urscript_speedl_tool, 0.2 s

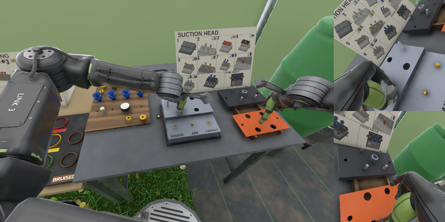R 392 421 359, -1 100 2, 53 -1 85, 59, tips 15 -4 124, 15 98 125, 6 44 74, -10 40 66, -21 39 60. L 58 427 380, 0 100 0, -36 -1 -93, 7, tips 15 -31 124, 16 -62 126, 6 -45 62, -10 -43 56, -22 -42 51. Base. Head 10 49. Camera 504, 0 75 66, 100 0 0

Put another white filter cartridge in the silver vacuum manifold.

speedl(in_tool([0.000, 0.000, 0.000, 0.00, 0.00, 0.00]), a=5) # right
rq_move(98) # right
set_thumb([0.000, 0.000, 0.000]) # right
set_index([0.000, 0.000, 0.000]) # right
set_middle([0.000, 0.000, 0.000]) # right
set_ring([0.000, 0.000, 0.000]) # right
set_little([0.000, 0.000, 0.000]) # right
speedl(in_tool([0.000, 0.000, 0.000, 0.00, 0.00, 0.00]), a=5) # left
rq_move(224) # left
set_thumb([-0.001, 0.032, 0.003]) # left
set_index([-0.007, -0.032, 0.003]) # left
set_middle([0.000, 0.000, 0.000]) # left
set_ring([0.001, 0.006, 0.000]) # left
set_little([0.000, 0.000, 0.000]) # left
set_base([0.000, 0.000, 0.00])
set_head([0.00, 0.00])
